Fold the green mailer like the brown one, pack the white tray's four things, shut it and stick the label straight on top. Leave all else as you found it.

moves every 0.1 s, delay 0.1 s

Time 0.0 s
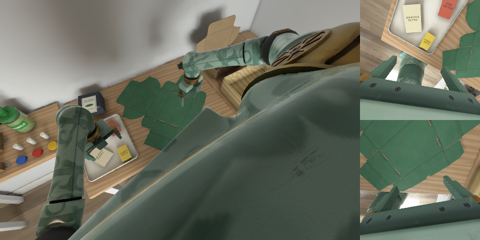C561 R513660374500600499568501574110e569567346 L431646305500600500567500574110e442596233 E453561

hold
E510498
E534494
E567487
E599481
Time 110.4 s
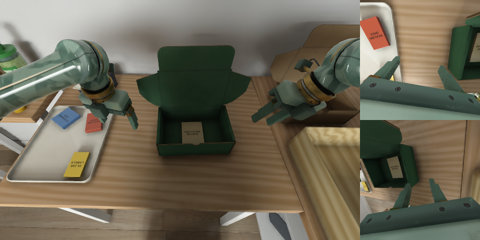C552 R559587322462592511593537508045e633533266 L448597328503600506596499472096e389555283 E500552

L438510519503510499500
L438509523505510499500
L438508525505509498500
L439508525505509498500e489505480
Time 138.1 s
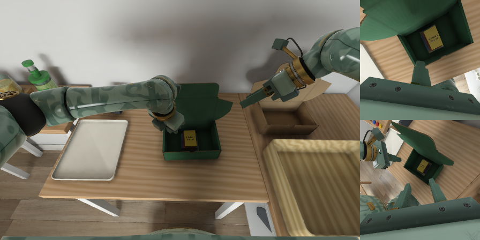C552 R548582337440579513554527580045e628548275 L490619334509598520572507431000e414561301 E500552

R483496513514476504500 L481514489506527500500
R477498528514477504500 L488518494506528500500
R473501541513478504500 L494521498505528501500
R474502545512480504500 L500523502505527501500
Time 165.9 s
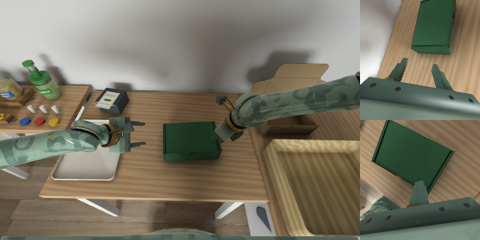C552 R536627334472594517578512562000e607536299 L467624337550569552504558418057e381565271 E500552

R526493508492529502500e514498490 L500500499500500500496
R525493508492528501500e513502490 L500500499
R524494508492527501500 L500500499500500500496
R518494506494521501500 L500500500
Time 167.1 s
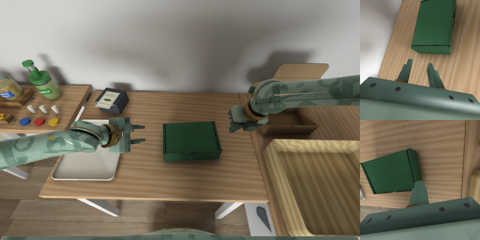C552 R551623339478596516598520508000e614534293 L467624337550569552504558418033e381565271 E500552

R500500499 L500500500500500500497
B500505496
B500514489
B499524480
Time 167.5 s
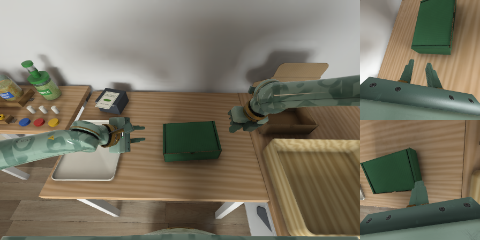C552 R550624339478596516597521509000e613534293 L467624337550570552504558418030e380565271 E500552

B499532473
B500540467
B500545462
B500549459
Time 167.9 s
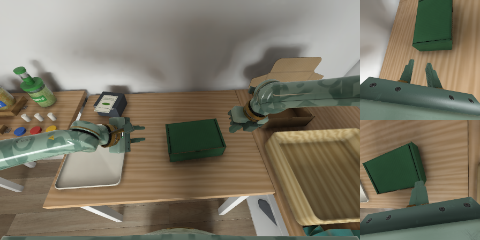C552 R551623339478596516597521509000e613534293 L467624337550569552504558418030e381565271 E500552

B501551457
B501551457
B500549459
R500500500 B500545463
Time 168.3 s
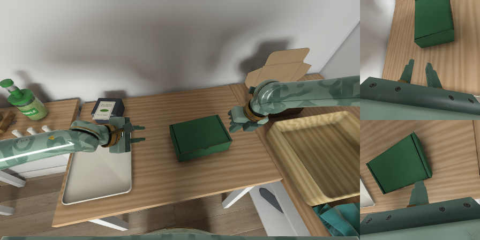C552 R551623339478596516598520509000e614534293 L467624337550569552504558418030e381565271 E500552

B500540467
B500533473
B500524480
B500514488
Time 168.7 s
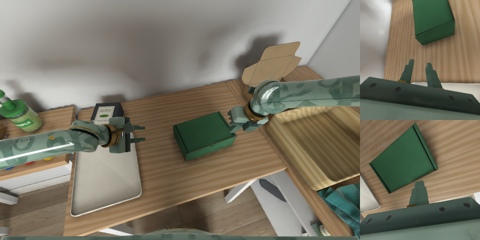C552 R551623339479596516598520509000e614534293 L467624337550569552505558418030e382565271 E500552

hold
hold
hold
hold
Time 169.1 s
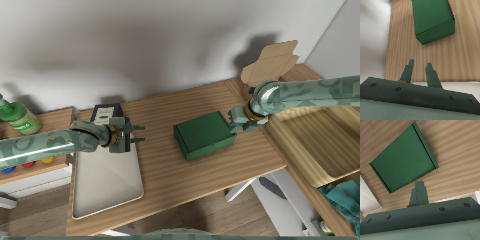C552 R550623339478596516597521509000e613534293 L467624337550569552504558418030e381565271 E500552

hold
L494498501505500500500
L488496504510501501500
L477494508518502501500
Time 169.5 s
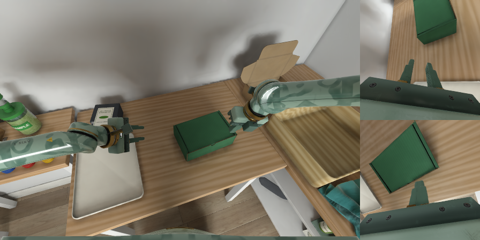C552 R551623339478596516598520509000e613534293 L464623338550566556504563423030e379566268 E500552

L469492511525502501500
L466491511528502501500
L467490511528502501500
L469490511527502501500
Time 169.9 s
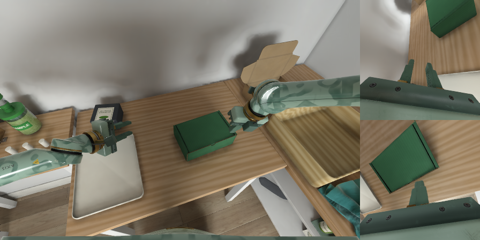C552 R551623339478596516598520509000e614534293 L451619343551541576500588452030e376571253 E500552

L471492510526503501500
L467494510524502501500
L461495509523500501500
L454497507518500501500
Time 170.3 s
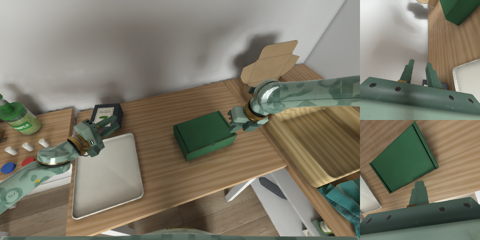C552 R551623339478596516597520509000e614534294 L437616347554513583496599486030e387590234 E500552

L447499505509499500500
L446498505
L449499505
L459499504
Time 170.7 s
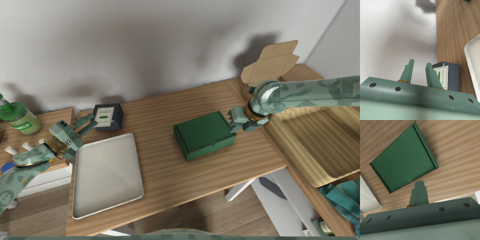C552 R551623339478596516598520509000e614534293 L415616349553507584496600494030e388591233 E500552

L473499502
L486500501
hold
hold
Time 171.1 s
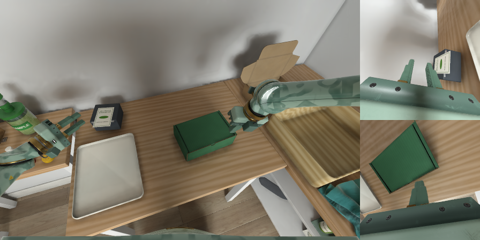C552 R551623339478596516598520509000e614534293 L407615350553507584496600494030e386589235 E500552

hold
hold
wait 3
L501507500500500500496
L501517501
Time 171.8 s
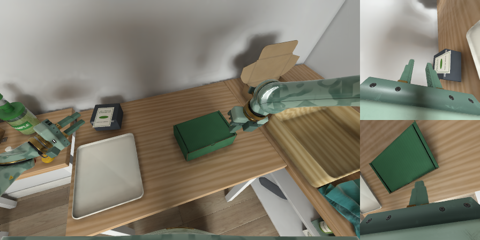C552 R551623339478596516598520509000e614534294 L407617350553507584496600494026e387590235 E500552

L502530501500501500500
L503541502
L503543504
L505537507
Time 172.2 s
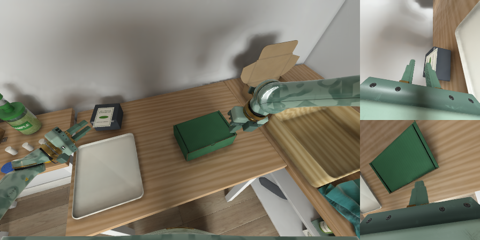C552 R551623339478596516598520509000e614534293 L408632351554507584497600494026e394596242 E500552

L509525512500501500497
L512513516500501500497
L511505516
L508501512
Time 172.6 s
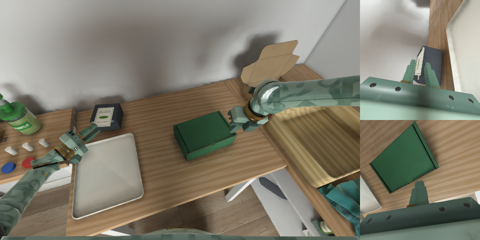C552 R551623339478596516598520509000e614534293 L412640357555506583497600494023e401598252 E500552

L504499506
hold
hold
L500500500500499501477
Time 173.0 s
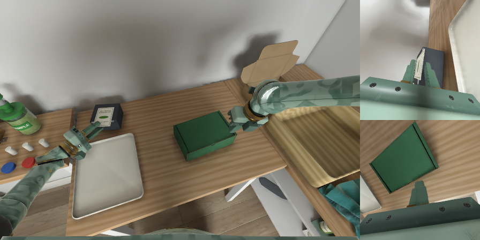C552 R551623339478596516598520509000e614534293 L413640359555507583497600494023e401598254 E500552

hold
L500499500500500500500
hold
hold
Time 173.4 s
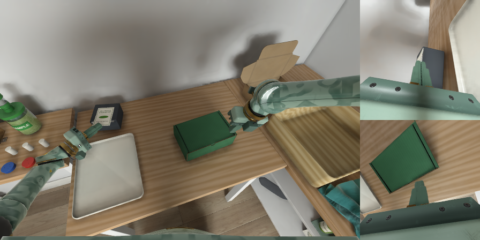C552 R551623339478596516598520509000e614534294 L413640359554507584497600494000e401598254 E500552

hold
hold
Le493495502
Le487490503
L499500499e486489505
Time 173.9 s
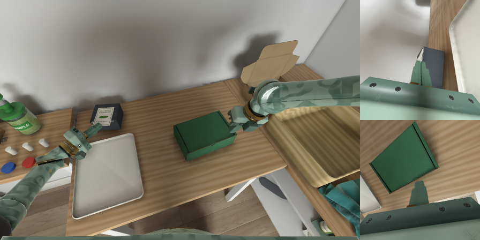C552 R551623339478596516598520509000e614534294 L413640359554507584497600494000e399596254 E500552

Le487489505
Le488489506
Le489489507
Le490489508
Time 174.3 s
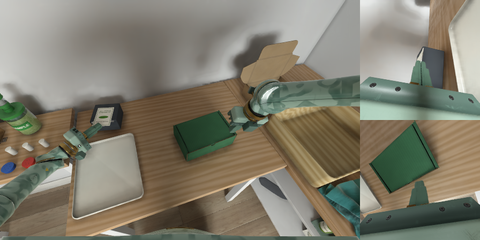C552 R551624339478596516598520509000e614534293 L413640359554507584496600494000e394592256 E500552

L499500500e491489508
Le492489509
Le493489509
Le494488510
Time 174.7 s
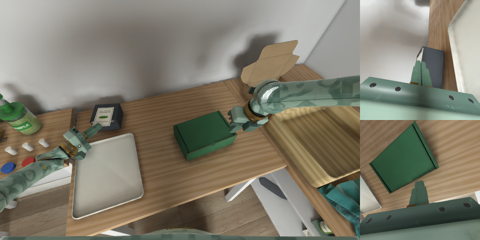C552 R551623339478596516598520509000e614534293 L413640359554507584496600494000e390587260 E500552

Le495489510
Le495489511
Le496489511
L499499500e498489511
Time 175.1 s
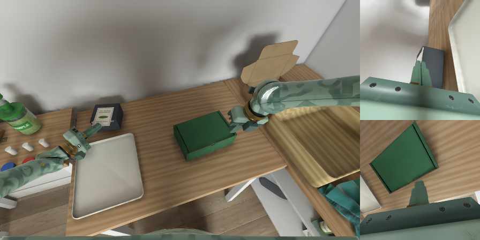C552 R551623339478596516598520509000e614534293 L413640359555507584496600494000e388582265 E500552

Le499489512
L500494499
L500488499
L500477499
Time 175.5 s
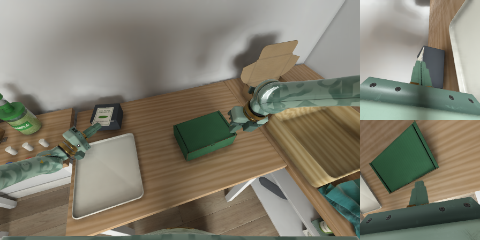C552 R551623339478596516598520509000e614534293 L413638358555507583496600494000e386578266 E500552

L500466499e477474490
L502458498e476470488
L506456497500500500500e478471486
L522465496501498500500e485482487
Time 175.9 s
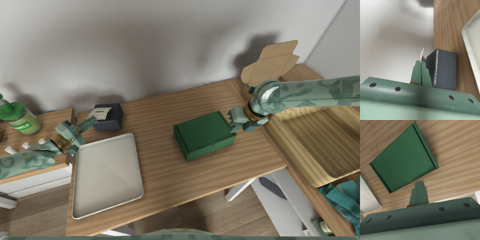C552 R551624339478596516598520509000e614534293 L413623358554507584496600494000e376566261 E500552

L542479494501496500500
R500500502 L554490493501496499500
R498499506500498499500 L560496492501496499500
R494500517500495497500 L561499492501496499500e516529499
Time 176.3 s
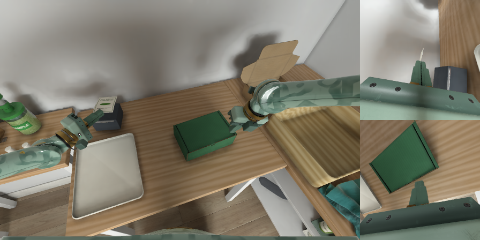C552 R550623340479596516598520509000e613534294 L432615356550506586497600495000e377570257 E500552

R490500529500493494500 L560500492501495500500e520530502
R486500541499490492500 L559500493501495500500e525532505
R483499550499487491500 L559500493501496500500e528530510
R484499546499488491500 L553500493501496500500e529525512
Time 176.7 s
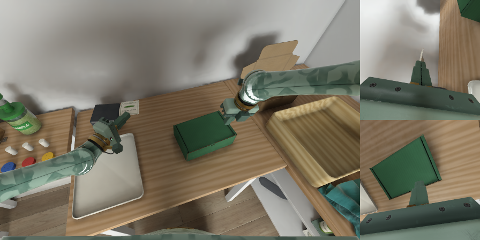C552 R545623354486598512597511521000e597536304 L458615353544505590498600496000e387583260 E500552

R487499537500490493500 L546500493501496500500
R489499531500492494500 L542499493501497500500e525510521
R493500521500495496500 L537499494501498500500e519487546
R496500512501497498500 L529499497501498500500e519468563
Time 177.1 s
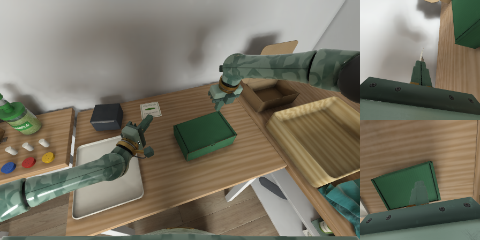C552 R539623370494599509594503535000e581541310 L478615350539503592499600497000e398587271 E500552

R499500507501498498500 L523500498e527461564
R499499506 L522500498500498501500e536461558
R499499505500499499500 L526500497500498501500e550464552
L540500496500497500500e576463550
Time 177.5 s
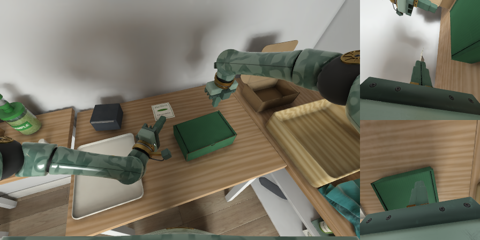C552 R539623373496599510593501538000e577542310 L490615348537502593499600498000e413571296 E500552

L553498495501495500500e595468539
L559497494501495500500e595479519
L560498492501495500500e583490502
L558499491501495499500e571499491
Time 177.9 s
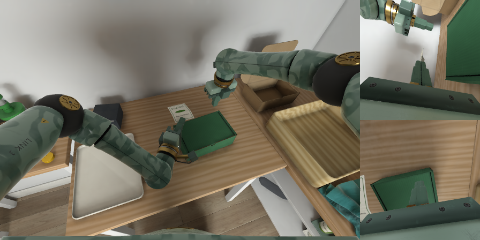C552 R538624373496599509592500538000e576543310 L512615346532501595500600499000e451561306 E500552

L552504492500496499500e555508485
L536515494498497499500e528521483
L520524496496499499500e505531483
L507524498496500498500e493529486
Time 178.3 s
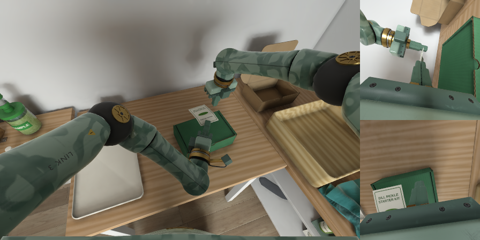C552 R538623373496599509592500538000e576542310 L530619344526501597501600499000e466569299 E500552

L500518499497501499500e491522490
L499510499498501500500e493511496
hold
hold
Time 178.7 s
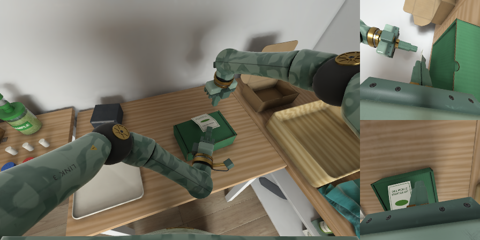C552 R538623373496599509592500538000e577542310 L532626344526504596502600495000e464575297 E500552

hold
hold
R499500499 L500500499
R496503496 L501503498499500499500
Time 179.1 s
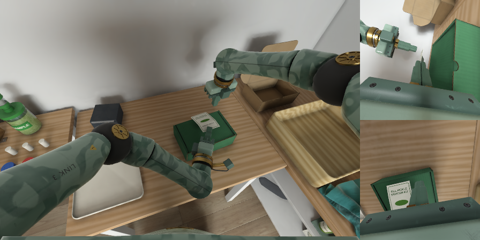C552 R538623373496599509592500538000e577542310 L532626344527504596502600495000e464575297 E500552

R491507492 L501507498499499499500e499510494
R482513485500499500500 L502510497499499499500e498514491
R475519479 L502511497498499499500e499513491
R473521477 L501511497e500511491
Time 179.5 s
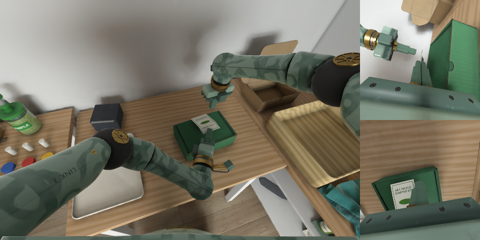C552 R533628369496599509592500539000e575544310 L532629343526506596503600493000e463580293 E500552

R476521479 L501511497498500500500e500511491
R484520485 L502510497498500500500e500511491
R492517493 L502509498499499499500e500510492
R498515498 Le500506496
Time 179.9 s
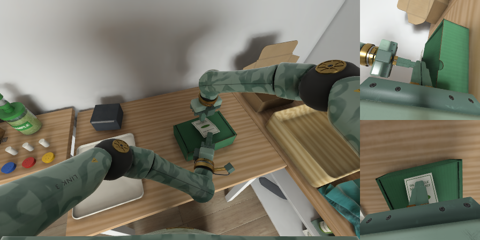C552 R524637361496599509592500539000e571548310 L533634342525508597504600491000e464585290 E500552

R500513499 L500501499
R500506500501500500500
R500504499
hold
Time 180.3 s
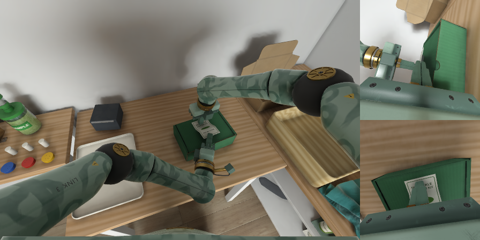C552 R524640361496599510592500539000e570550310 L533635342525508597504599491000e463585289 E500552

hold
R500503500 L500499499500500500514
hold
hold
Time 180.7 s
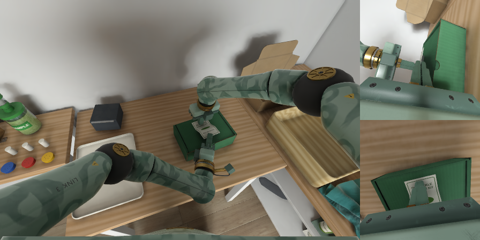C552 R524640361496599510592500539000e570550310 L533634342525508597505599491014e463585290 E500552

L499499500
L498499496
L497498491
L496497483e503491506
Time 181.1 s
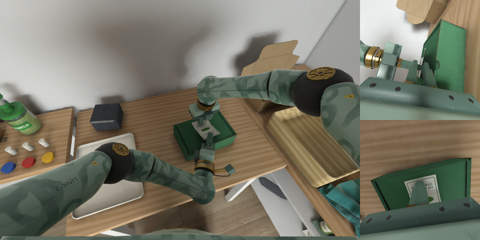C552 R524640361496599510592500539000e570550310 L533634340525508597504599491014e462585290 E500552

L494494475e513479511
L493489472e522469514
L493485474e526466512
L494486482e521473508
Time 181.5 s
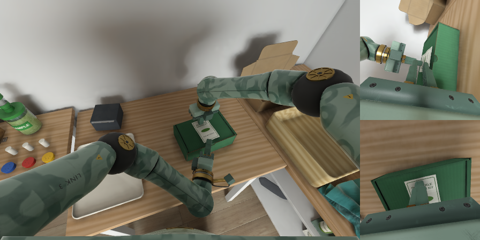C552 R524640361496599510592500539000e570550310 L530631330525508596505599491014e470573295 E500552

L496490490e514482504
L498495495
hold
hold
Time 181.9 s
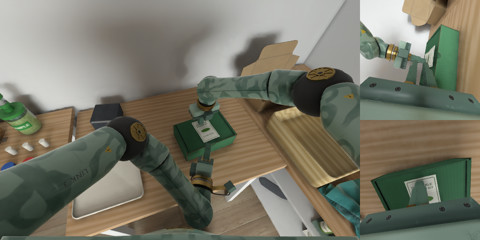C552 R524640361496599510592500539000e570550310 L529627325525508596504599490014e474569296 E500552

L500500501499500500500
hold
hold
hold
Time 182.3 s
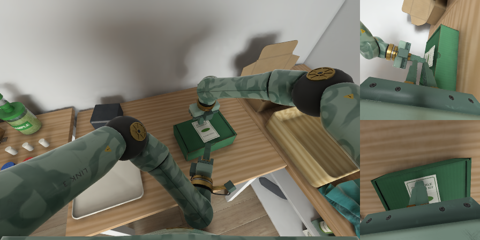C552 R524640361496599510592500539000e570550310 L529627325525509596504599490014e473569297 E500552

hold
R501497498
R502492494
R507492483
R511496473
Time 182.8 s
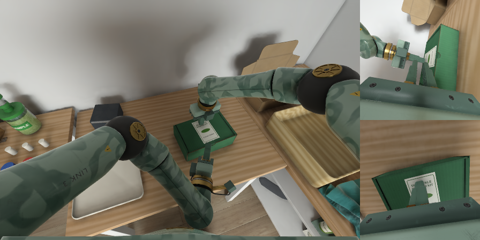C552 R526638357496599510592500539000e574546310 L529627325525509596504599490014e474569296 E500552

R509505478
R504511489
R501509496
hold
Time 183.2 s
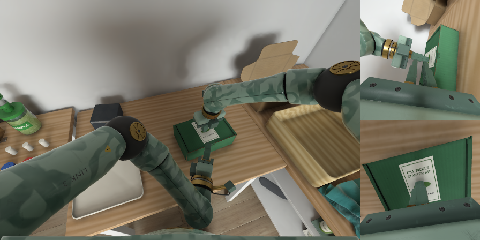C552 R528641352496599510592500539000e579546310 L529627325525509596504599490014e473569296 E500552

R500501499
R501498498
R504494489
R507491481 L500499499
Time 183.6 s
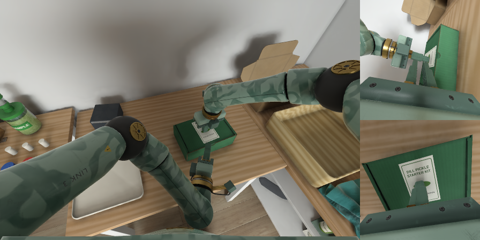C552 R529640349496599510592500539000e580544309 L529628325525509596504599489014e473569296 E500552

R509496478
R508503481
R505508488
R502509496e504511497
